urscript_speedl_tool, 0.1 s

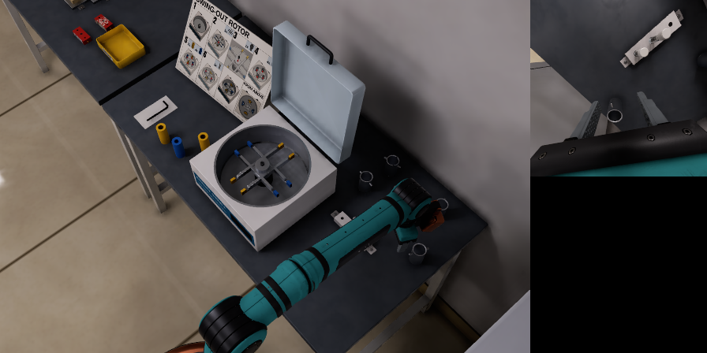R 288 1573 727, -1 100 0, -21 0 98, 64. Base. Camera 1709, -4 86 51, 100 5 0

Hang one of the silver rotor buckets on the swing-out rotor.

speedl(in_tool([-0.138, -0.062, 0.074, 0.00, 0.00, -0.16]), a=5)
rq_move(107)
set_base([0.000, 0.000, 0.00])
